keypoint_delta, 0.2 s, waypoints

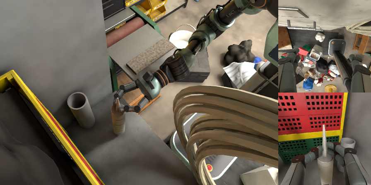R -24 614 269, -81 17 -56, -57 0 82, 7, tips 0 -12 145, 12 12 146, -12 13 147. L 565 462 -83, 1 100 0, -67 1 74, 126, tips 0 75 145, 12 -74 147, -12 -74 147. Camera 1675, 5 89 46, 100 -6 0

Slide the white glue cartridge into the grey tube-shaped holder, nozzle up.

R500498501495500505503500494t500524487i500482491m500480491 L500500500
